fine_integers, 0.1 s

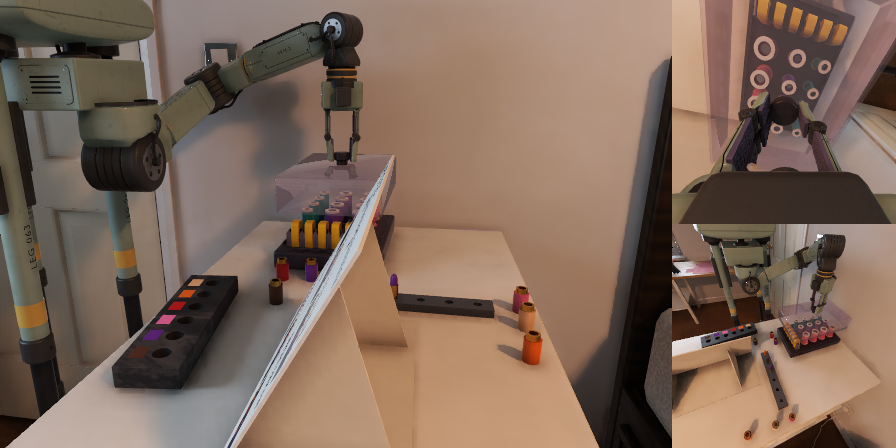R 580 249 216, 0 0 -100, -97 -24 0, 34. Base. Camera 765 -825 377, -17 94 -28, 98 18 -1
57991,24922,21633,24743,-19355,23,3410,0,0,0

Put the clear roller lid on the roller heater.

57357,25007,21733,24716,-19321,-6,2455,-6,0,-1
